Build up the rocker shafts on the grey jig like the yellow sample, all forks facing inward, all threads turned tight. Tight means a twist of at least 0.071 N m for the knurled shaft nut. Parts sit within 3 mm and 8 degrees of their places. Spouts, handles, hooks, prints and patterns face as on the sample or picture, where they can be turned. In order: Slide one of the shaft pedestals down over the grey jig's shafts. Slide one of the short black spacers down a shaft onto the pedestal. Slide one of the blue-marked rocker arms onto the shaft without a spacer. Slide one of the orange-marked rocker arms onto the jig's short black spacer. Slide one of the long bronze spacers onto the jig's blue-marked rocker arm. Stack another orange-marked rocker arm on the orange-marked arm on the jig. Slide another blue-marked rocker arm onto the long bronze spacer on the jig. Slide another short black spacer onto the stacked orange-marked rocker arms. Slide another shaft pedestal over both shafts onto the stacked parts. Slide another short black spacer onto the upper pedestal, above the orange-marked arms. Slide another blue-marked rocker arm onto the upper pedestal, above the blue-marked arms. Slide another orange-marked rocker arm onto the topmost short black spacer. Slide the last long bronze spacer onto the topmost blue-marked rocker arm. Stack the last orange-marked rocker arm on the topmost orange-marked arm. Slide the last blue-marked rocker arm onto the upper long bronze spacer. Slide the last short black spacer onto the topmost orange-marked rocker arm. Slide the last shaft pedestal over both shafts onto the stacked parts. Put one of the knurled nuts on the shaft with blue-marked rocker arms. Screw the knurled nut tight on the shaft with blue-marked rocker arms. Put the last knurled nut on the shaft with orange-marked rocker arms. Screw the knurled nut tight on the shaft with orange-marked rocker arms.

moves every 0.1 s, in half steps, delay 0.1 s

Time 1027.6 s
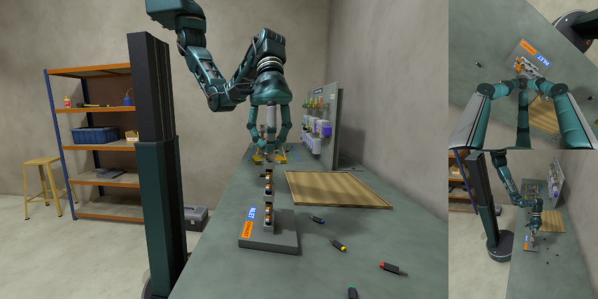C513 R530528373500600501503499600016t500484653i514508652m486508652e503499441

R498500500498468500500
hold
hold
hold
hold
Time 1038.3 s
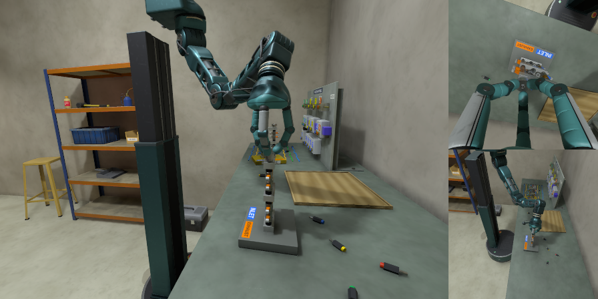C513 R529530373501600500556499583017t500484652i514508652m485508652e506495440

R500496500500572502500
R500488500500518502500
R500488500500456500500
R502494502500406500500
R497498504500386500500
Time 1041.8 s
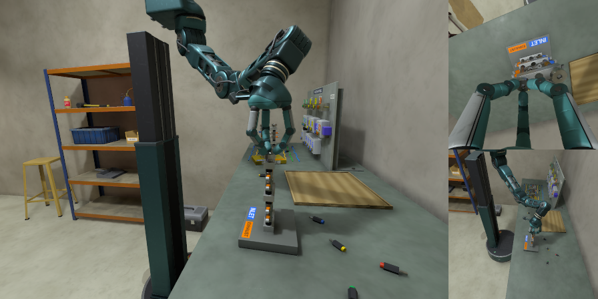C513 R529530373501600500589499545017t500484652i514508653m485508652e510487435

R500492500500408500500
R497498504500386500500
R498500502500382500500
R498502500500380500500
R498504498500390500500
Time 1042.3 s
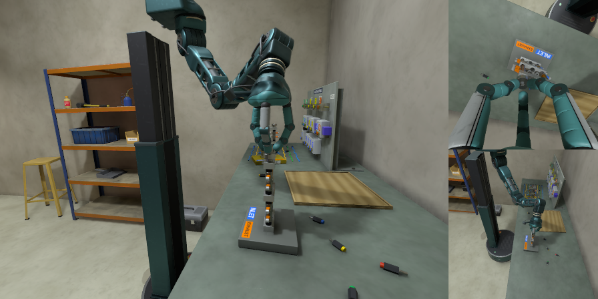C513 R530528373501600501532499595017t500484652i514508653m486508653e504497441

R498510500498432500500
R500516500498484500500
R500512502500546500500
R500506502502594500500
R502506502502616500500
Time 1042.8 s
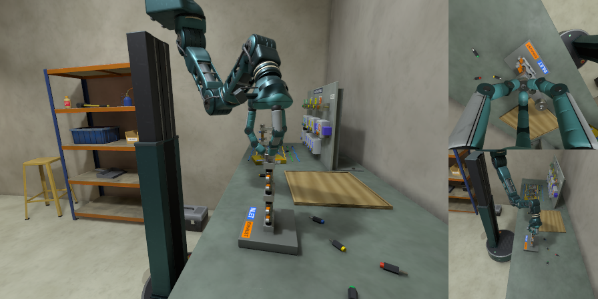C513 R529530373500600500494500600016t500484652i514508653m486508653e500501443

R502506500502620500500
R502506500500622502500
R500504502500614502500
R500496502500572502500
R500488500502520502500t500499500
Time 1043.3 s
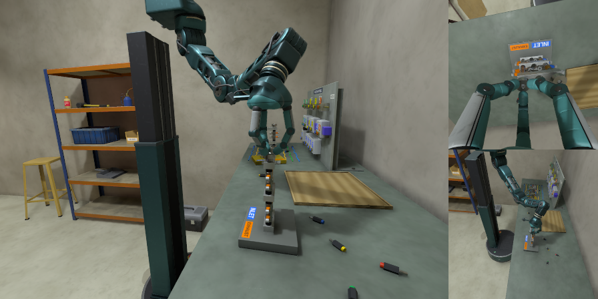C513 R529530373501600499584499554016t500484652i514508653m486508653e509489436

R502490500502458502500
R500492502500408500500
R497498504500386500500
R496498501500380500500t500501500
R498502500500380500500
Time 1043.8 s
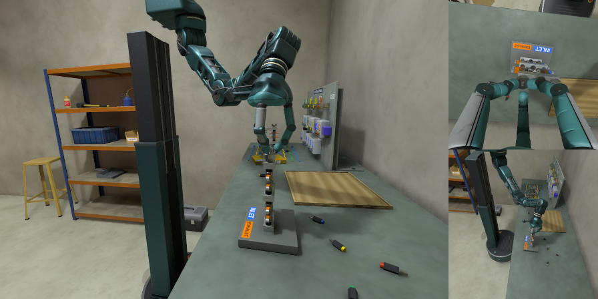C513 R530528373501600501552499585017t500483652i514508653m486508653e506495440

R498504498498390500500
R500510498498432500500
R500516500500484500500
R499512504502546500500
R499506504500594500500
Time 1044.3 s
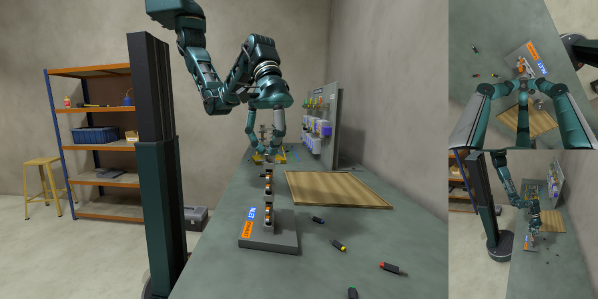C513 R529530372500600500481500598016t500484652i514508652m486508653e499501443

R502506502500616500500
R502506500500622500500
R500506500502622500500
R500504500502612502500
R500496502499572504500
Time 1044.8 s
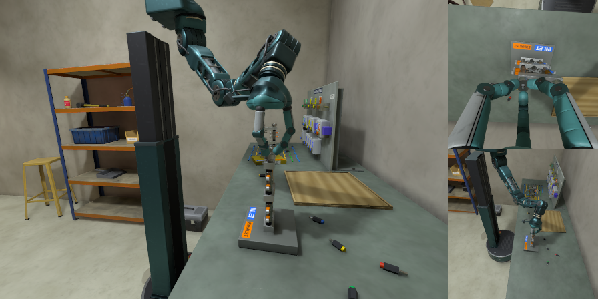C513 R529530373502600500579499561017t500484652i514508652m486508653e509489436

R500488502500520502500
R500488500502456500500m500500499
R500492500500406500500
R497498504500386500500
R497500504500382500500
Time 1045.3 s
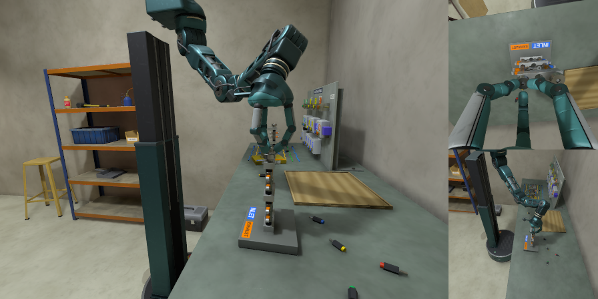C513 R530529373501600500569499572017t500484652i514508653m486508652e508492438

R498502500500382500500m500500501
R498502498498388500500
R500502498498430500500
hold
R500500502500496500500
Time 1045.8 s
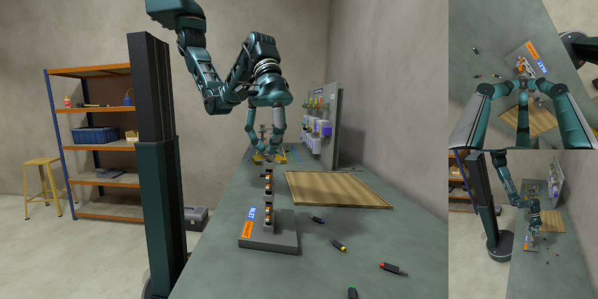C513 R529529373500600500479500598017t500484652i514508653m486508653e499501442

R500500502
hold
R500502500
R500508500
R500514500502510500500
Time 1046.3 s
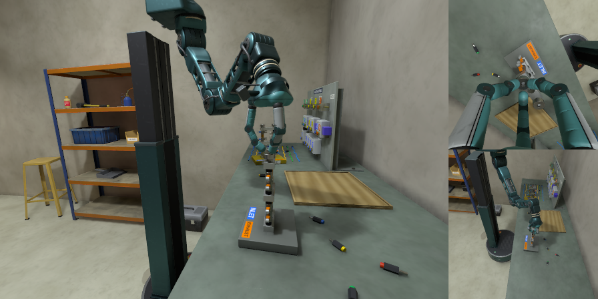C513 R529529373500600500479500598017t500484652i514508653m486508653e499501443

R500512502502550500500
R500506502500594500500
R502506500500616500500
R502506500502620502500
R502506500502620502500t500499500m500500499
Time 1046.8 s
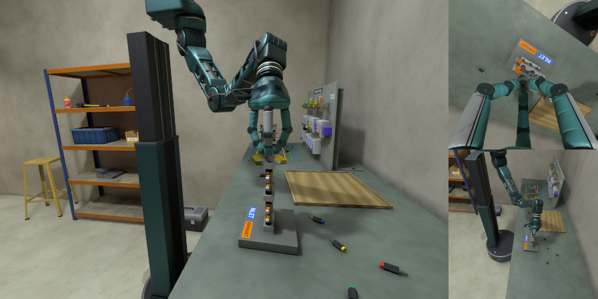C513 R529530373501600500536499593016t500484652i514508653m486508653e504498441

R500504500500612502500
R500496502500570502500
R500488500500518502500
R500488500500456500500
R500494502500408500500m500500501
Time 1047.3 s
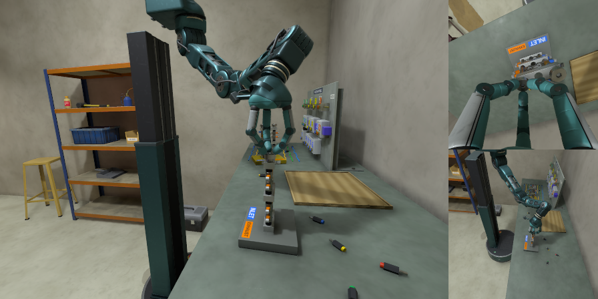C513 R529529373500600500589500545017t500483652i514508653m486508652e510487435

R497498504500386500500
R498498502500380500500
R498502500500380500500
R498506498500390500500
R498510498498432500500
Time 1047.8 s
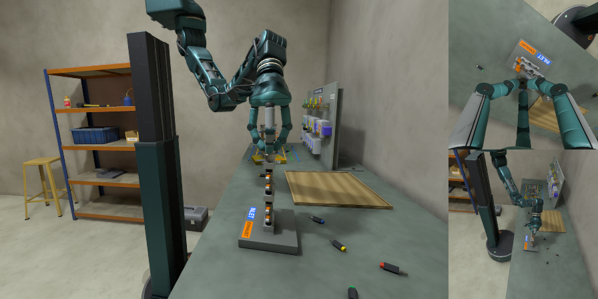C513 R529529373500600501510499600017t500483652i514508653m485508653e502499442

R500514500498484500500
R500512502500546500500
R502506502502594500500
R502506502502616500500t500501500
R502506500502622500500
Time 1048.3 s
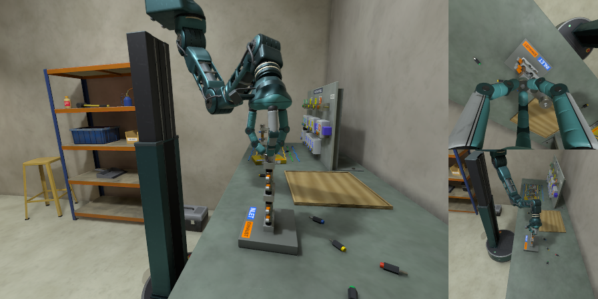C513 R529530373501600500524499597017t500483652i514508653m486508653e504498441

R502506500500622502500
R502504502500614502500
R500496502500572502500
R500488500502520502500t500501500
R500488500502456502500m500500499
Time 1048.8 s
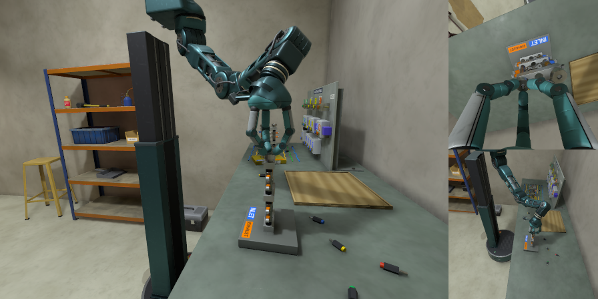C513 R529530373501600499589499545017t500483652i514508653m486508653e510488435

R500492500500406500500
R497498504500386500500
R497498504500382500500t500499500
R498502502500382500500m500500501
R498506498498390500500
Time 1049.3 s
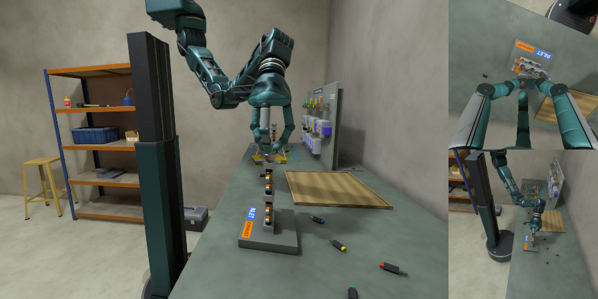C513 R529528373500600501531499595016t500484652i514508653m486508652e504497441

R498512498498430500500
R500516500500484500500
R500510502500546500500
R502506502500594500500
R502506500502616500500
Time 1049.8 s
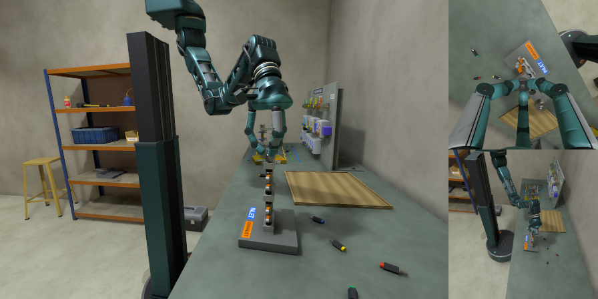C513 R529530373500600500493500600017t500483652i514508653m486508653e500501443

R502506500502622500500t500501500
R500506500500622500500
R500502500500614502500
R500496502499572504500i500500499
R500488500502520502500
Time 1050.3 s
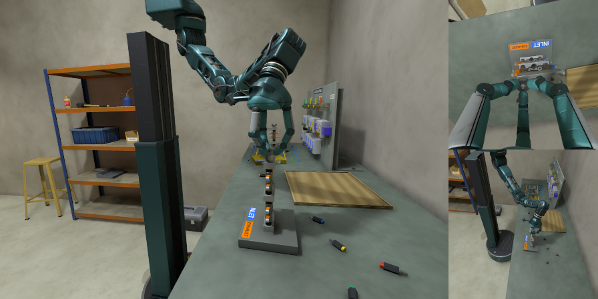C513 R529530373502600500584499554017t500483652i515508653m486508653e509489436

R500488500502456500500m500500499
R500492500500408500500
R497498504500386500500i500500501
R498498502500382500500
R498502500498380500500
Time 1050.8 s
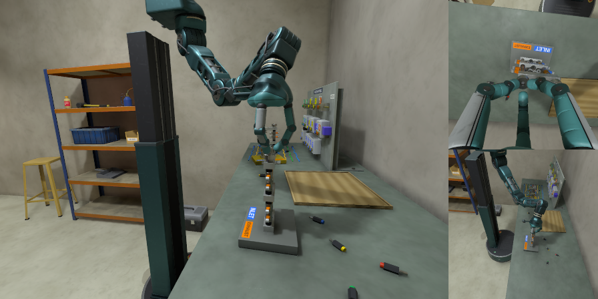C513 R530529373501600501552499585017t500484652i515508652m486508652e506495440

R498506500498390500500m500500501
R498510500498432500500
R500514500500484500500
R500512502502546500500
R502506502502594500500
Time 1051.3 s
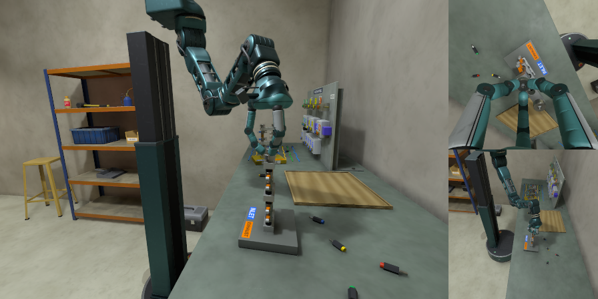C513 R529530373500600500481500598017t500484652i514508653m486508653e499502443

R502506502500616500500
R502506500500622502500
R502506500502622502500
R500504500500614502500m500500499
R500496500500572502500t500499500
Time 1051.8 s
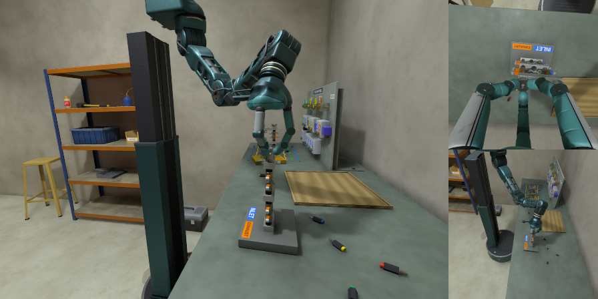C513 R529530373501600500572499569016t500484652i514508653m486508653e508492438

R500488500500520502500
R500490500500456500500
R500494502500408500500m500500501
R497498504500386502500t500501500
R497498504500382500500
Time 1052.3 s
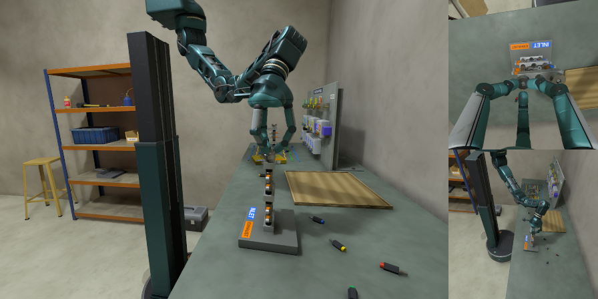C513 R530529373501600500570499572017t500483652i514508653m486508652e508493438

R498502502500380500500
R498504498500388500500
R498510498500430500500
R500516500500484500500
R500512502500546500500
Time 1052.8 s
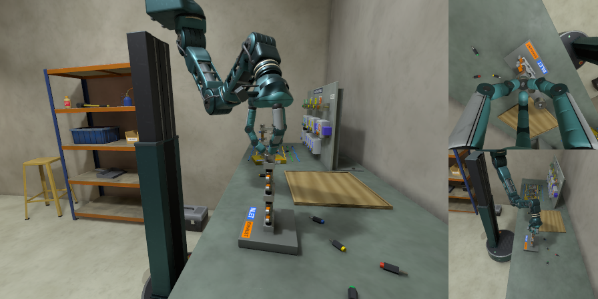C513 R529530373500600501480500598016t500484652i514508653m486508653e499501442

R502506502500594500500
R502506502500616500500
R502506500502622500500
R502506500502622502500
R500504500500614502500i500500499
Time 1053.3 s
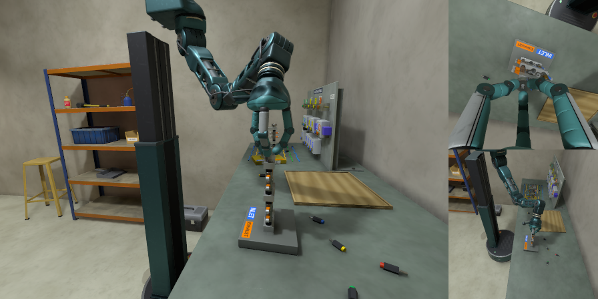C513 R529531373502600500555499584016t500484652i514508653m486508652e506496440

R500496502500572502500m499501500
R500488502502520502500t500499500
R500488500502458502500
R500492500500408500500i500500501
R497498504500386500500
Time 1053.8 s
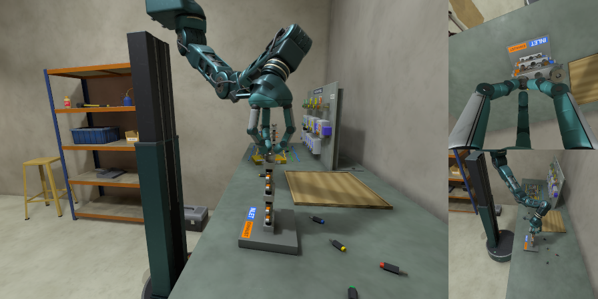C513 R530529373501600500583499556017t500483652i514508652m485508652e510489436

R498500502500382500500t500501500
R498502500498380500500
R498504498498390500500
R498502498498432500500m501500500
R500500500500476500500
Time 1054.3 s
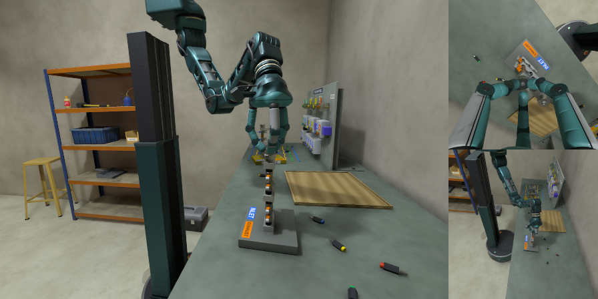C513 R529529373500600500490500599017t500484652i514508653m485509652e500501442

R500500502
R500500502500500500500
hold
R500502500
R500508500
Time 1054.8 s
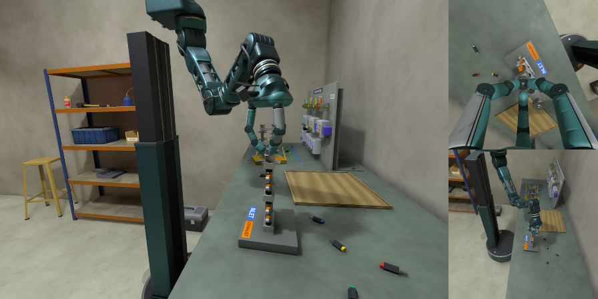C513 R529529373500600500479500598016t500484652i514508653m486508652e499501443

R500516500500508500500
R500512502502550500500
R500506502502594500500
R502506500500616500500
R502506500500620502500
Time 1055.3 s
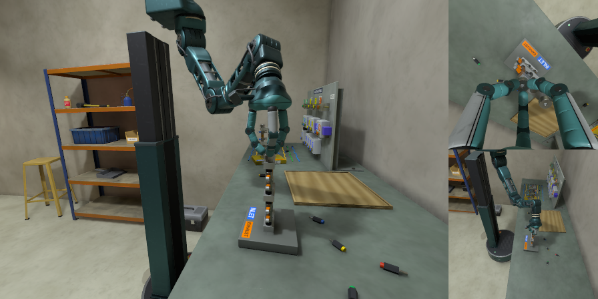C513 R529531373501600501514499599016t500484652i514508653m486508652e502500442

R500506500502620502500
R500504502502612502500i499500499
R500496502500572502500
R500488502500520502500
R500488500502456500500t500499500
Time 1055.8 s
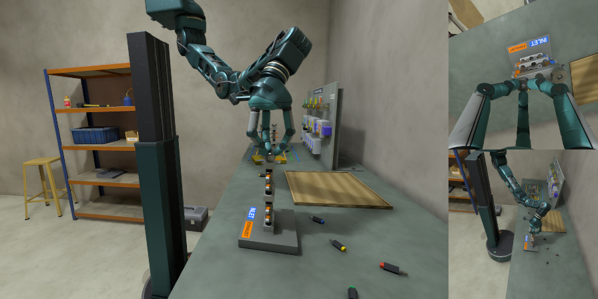C513 R529530373501600500589500545017t500484652i515508652m486508652e510488435

R500494502502406500500
R497498504500386500500
R498498502498382500500t500501500
R498502500500382500500t500501500
R498504498500388500500
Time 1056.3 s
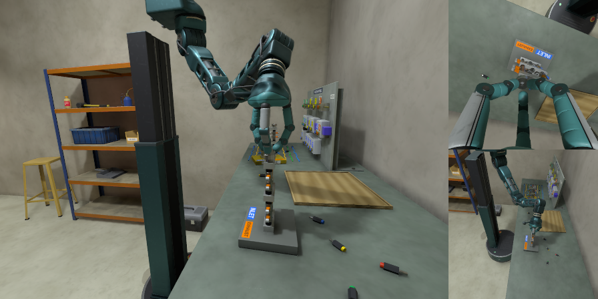C513 R529529373500600500532499595017t500483652i514508652m486508652e504498441

R498502498498430500500
hold
hold
hold
Rt500497500i503502500m497502500
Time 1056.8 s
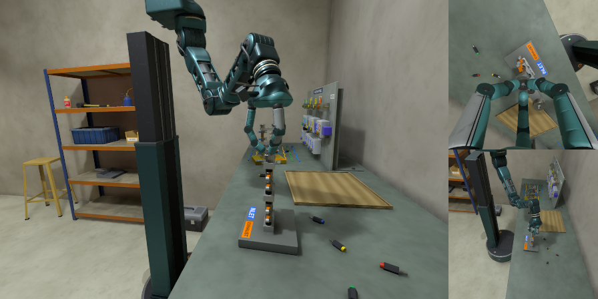C513 R529529373500600500479500598016t500484652i514508652m486508652e499501443

R500500500t500491500i508504500m492504500
Rt500491500i508505500m492505500
hold
hold
Rt500499500
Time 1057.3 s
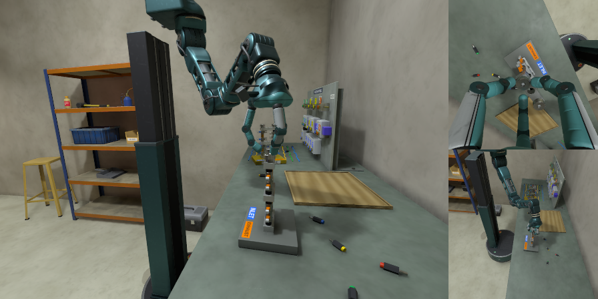C513 R529529373500600500480500598034t500475652i522512652m478512652e499501443

hold
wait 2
R500504500
R500510500
R500514502
R500516500500498500500
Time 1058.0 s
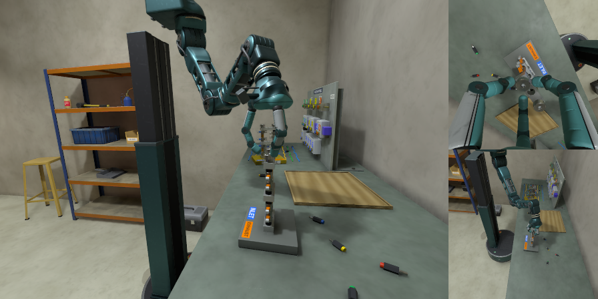C513 R529531373500600500480500598036t500474652i523513652m477513652e499502443

R500516500
R500512500
R500506500
hold
hold
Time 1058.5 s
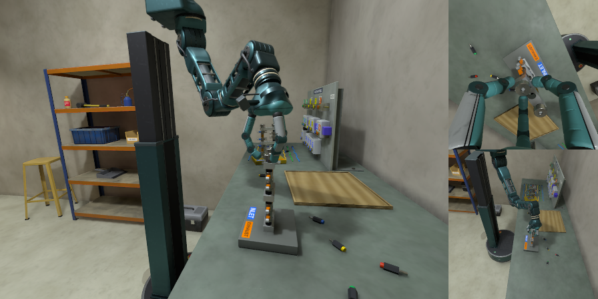C513 R529534373500600500479500598036t500474652i523513652m477513652e498503444

hold
Rt500505500i496498500m505497500
Rt500510500i491495500m509495500
Rt500503499i497498499m504498498
Rt500499500i500500501m501499500
Rt500504498i497498498m504497498
Rt500509497i491495496m510494496
Rt500508498i492495497
Rt500508498i491495497m510494496
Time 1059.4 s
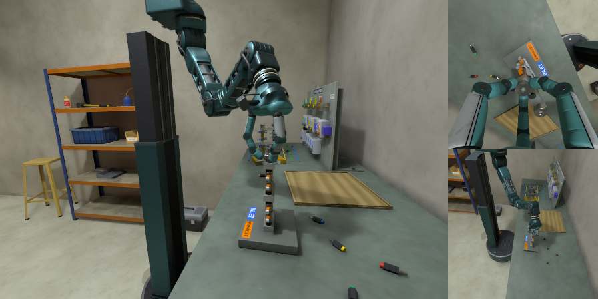C513 R529534373500600500479500598023t500480653i517510652m483510652e498503444

R500500502t500508497i491495496
hold
Rm510494495
hold
R500500500500514500500
R500500500500536500500t500509496i490495495
R500500500500550500500m511494494
R500500502500554500500
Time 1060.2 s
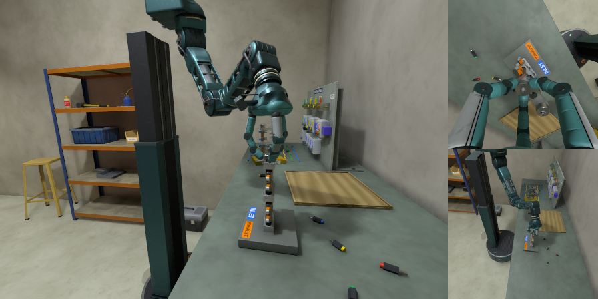C513 R529534373500600500491500600023t500480652i517510652m483510652e499502444

R500500502500556500500t500510496i489494495m513493494
R500498500500558500500t500511495i488493494m513493493
R500498502500558500500
R500500502500558500500
R498500502502546500500m512493494
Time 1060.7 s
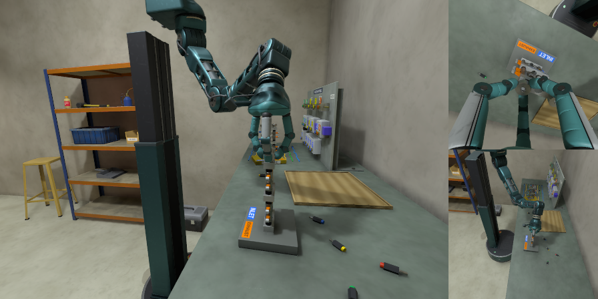C513 R530534373501600500541500591022t500480652i518510652m484509652e504499442

hold
R500498502500506502500
hold
hold
Rt500509497i491495496m509495496
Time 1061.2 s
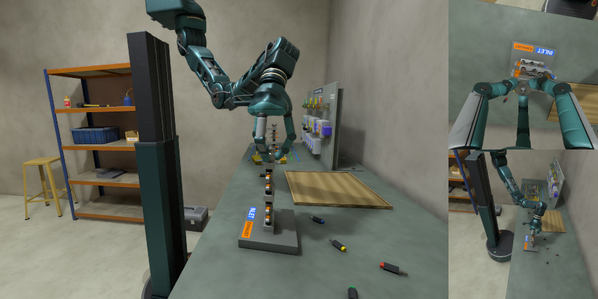C513 R529534373500600500558500582023t500480653i517510652m484509652e506496441

Rt500503499i497498499m503498499
Rt500499500i501500500m499500500
Ri501501500
Rt500498500i502501500m499501500
Rt500498500i502501500m498501500
Rt500494500i505503500m494503500
Rt500489500i510506500m489506500
Rt500486500i513507500m487508500
